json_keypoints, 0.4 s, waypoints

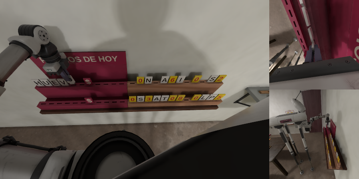R 732 152 1034, 0 -1 -100, 93 -37 0, 5. Base. Head -23 52. Camera 239 -29 1428, 56 -24 -79, -39 -92 0
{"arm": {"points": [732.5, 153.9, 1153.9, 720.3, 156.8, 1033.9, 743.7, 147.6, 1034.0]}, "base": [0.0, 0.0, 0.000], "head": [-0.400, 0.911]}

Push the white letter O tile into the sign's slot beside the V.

{"arm": {"points": [732.2, 153.3, 1149.3, 722.5, 155.3, 1029.3, 741.2, 147.9, 1029.4]}, "base": [-0.1, -0.1, 0.000], "head": [-0.398, 0.911]}
